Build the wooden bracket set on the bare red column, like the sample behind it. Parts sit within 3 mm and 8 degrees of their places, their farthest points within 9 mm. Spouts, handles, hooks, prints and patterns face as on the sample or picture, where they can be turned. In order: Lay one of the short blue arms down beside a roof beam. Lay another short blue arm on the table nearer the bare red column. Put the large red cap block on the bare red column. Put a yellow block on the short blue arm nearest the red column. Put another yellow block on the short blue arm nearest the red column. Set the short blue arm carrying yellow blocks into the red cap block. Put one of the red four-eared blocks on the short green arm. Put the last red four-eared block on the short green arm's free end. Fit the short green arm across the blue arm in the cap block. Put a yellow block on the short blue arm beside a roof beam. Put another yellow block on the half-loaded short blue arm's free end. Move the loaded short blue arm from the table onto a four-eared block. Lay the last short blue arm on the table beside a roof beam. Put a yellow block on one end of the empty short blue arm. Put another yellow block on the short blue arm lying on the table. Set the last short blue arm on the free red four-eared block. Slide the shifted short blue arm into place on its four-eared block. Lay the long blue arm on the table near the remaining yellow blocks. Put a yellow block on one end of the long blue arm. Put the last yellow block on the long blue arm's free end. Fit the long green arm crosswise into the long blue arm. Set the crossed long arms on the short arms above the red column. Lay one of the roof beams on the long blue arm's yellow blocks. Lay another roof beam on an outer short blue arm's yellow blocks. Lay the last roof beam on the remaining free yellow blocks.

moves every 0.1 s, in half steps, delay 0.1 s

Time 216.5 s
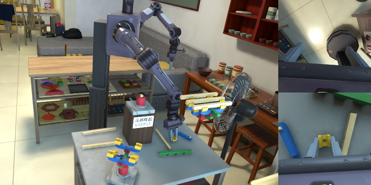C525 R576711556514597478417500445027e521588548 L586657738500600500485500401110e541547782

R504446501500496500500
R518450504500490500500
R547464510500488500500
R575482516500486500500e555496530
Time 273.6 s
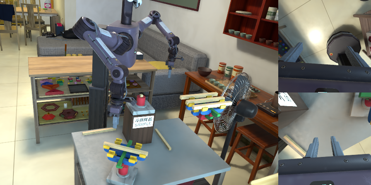C525 R488676526501600499489499401031e439560559 L586674737500600500485500401110e542564782

R450530583500468500500e481484529
R450530583501470501500e484482527
R450530583501470501500e488482522
R451530581500470500500e514470506
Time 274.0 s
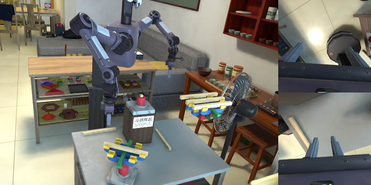C525 R477684544501600499513499401031e435556566 L586674738500600500485500401110e542564782

R451532579500470500500e543464484
R458536569501474501500e554482464
R468536553500480500500e551502455
R478532532500486500500e542514457
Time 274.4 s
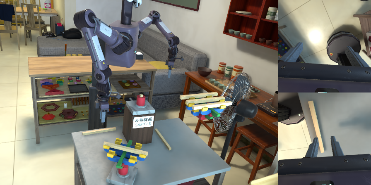C525 R467691561500600500535500406031e442551563 L586674738500600500485500401110e542564782

R487526518e524520468
R493516507
R497504503
hold
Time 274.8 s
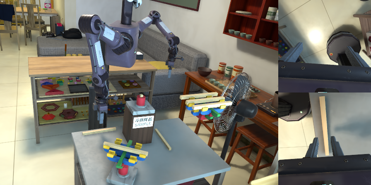C525 R464697566500600500541500409031e448554557 L586674737500600500485500401110e542564782

hold
hold
hold
R499500499
R500502497
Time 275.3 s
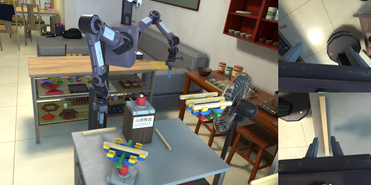C525 R464697566500600500541500409031e448554557 L586674738500600500485500401110e542564782

hold
hold
hold
R496528501
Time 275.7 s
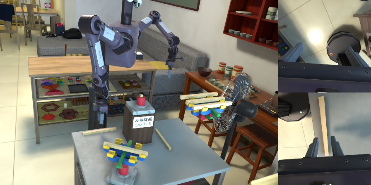C525 R464697566500600500541500409031e448554556 L586674738500600500485500401110e542564782

R494558500500498500500
R497566497e539568448
R499560499500500500469e554564450
R497544500e544548465
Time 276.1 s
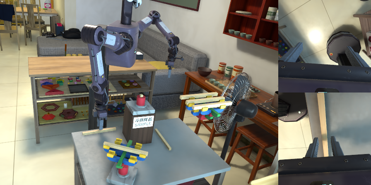C525 R464709565500600500541500409031e452565549 L586674738500600500485500401110e542564782

R499526501e524530482
R497510503e510514493
R497502503e506504497
hold
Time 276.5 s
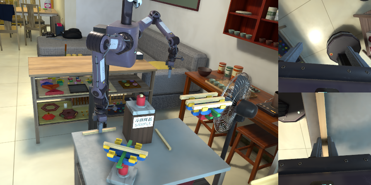C525 R464714566500600500541500409014e459572544 L586674738500600500485500401110e542564782

hold
hold
R500490500
R497474500
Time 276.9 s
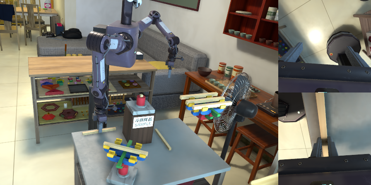C525 R464714566500600500541500409014e459572543 L586674738500600500485500401110e542564782

R497458500
R497448500
R493450487493500504500
R486456472487502510500
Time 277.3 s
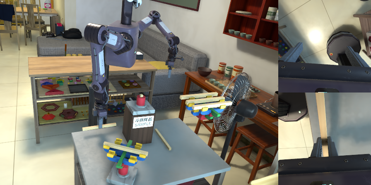C525 R463705565499600499541500409014e456563548 L586674738500600500485500401110e542564782

R481464449481508513500e487466524
R478470429476514515500e487476518
R481470412476516515500e493480515
R488466402479514512500e497482514
